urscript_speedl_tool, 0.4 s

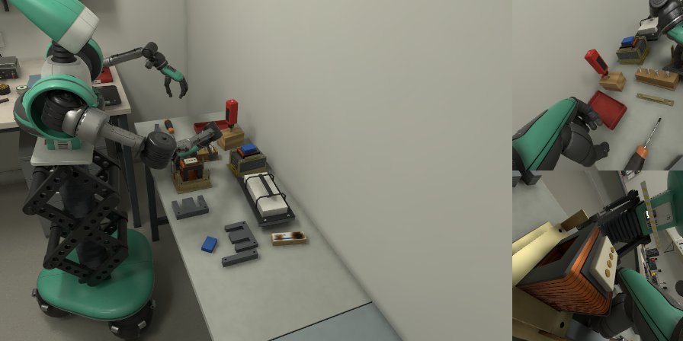R -220 972 1342, -12 91 40, -96 1 -29, 34, tips 15 24 124, 24 73 125, 6 73 124, -10 40 59, -21 40 54. L -302 811 1642, 1 100 0, -100 1 3, 29, tips 15 -25 124, 21 -69 126, 4 -69 125, -12 -70 122, -28 -72 109. Base. Camera 1005, 5 59 80, 100 -8 0

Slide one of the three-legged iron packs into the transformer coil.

speedl(in_tool([-0.011, 0.001, -0.023, 0.01, 0.11, 0.00]), a=5) # right
rq_move(204) # right
set_thumb([0.000, 0.000, 0.000]) # right
set_index([0.000, 0.000, 0.000]) # right
set_middle([0.000, 0.000, 0.000]) # right
set_ring([-0.002, 0.003, -0.005]) # right
set_little([-0.001, 0.003, -0.006]) # right
speedl(in_tool([0.000, 0.000, 0.000, 0.00, 0.00, 0.00]), a=5) # left
rq_move(176) # left
set_thumb([0.000, 0.000, 0.000]) # left
set_index([0.000, 0.000, 0.000]) # left
set_middle([0.000, 0.000, 0.000]) # left
set_ring([0.000, 0.000, 0.000]) # left
set_little([0.000, 0.000, 0.000]) # left
set_base([0.000, 0.000, 0.000])
